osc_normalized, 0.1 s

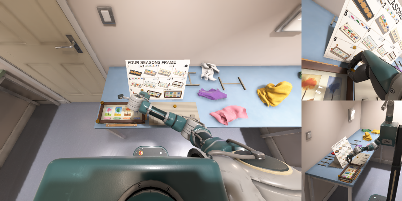R 460 64 836, 2 2 -100, 95 -32 1, 8, tips 17 38 123, 23 57 125, 7 64 126, -10 42 57, -22 41 52. Base. Head 0 62. Camera 118 0 1496, 47 0 -88, 0 -100 0

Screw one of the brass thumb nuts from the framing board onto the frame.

[0.000, 0.000, 0.000, -0.005, -0.002, -0.006, 0.80, 0.000, 0.000, 0.000, 0.003, 0.007, 0.002, 0.000, 0.000, 0.000, -0.001, -0.003, 0.007, 0.000, -0.001, 0.006, 0.000, 0.000, 0.000, 0.000, 0.000]
